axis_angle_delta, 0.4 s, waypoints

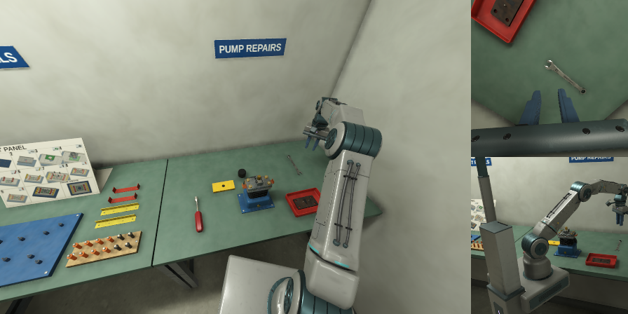R 708 -102 199, -1 -1 -100, 42 91 -1, 26. Base. Head 11 43. Camera 5 166 724, 72 14 -68, 19 -98 0

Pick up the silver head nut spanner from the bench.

position: 3.6 2.1 -9.6; rotation: 0.01 -0.01 1.00 32.3
base: 0.0 0.0 0.0
head: -0.1 0.0
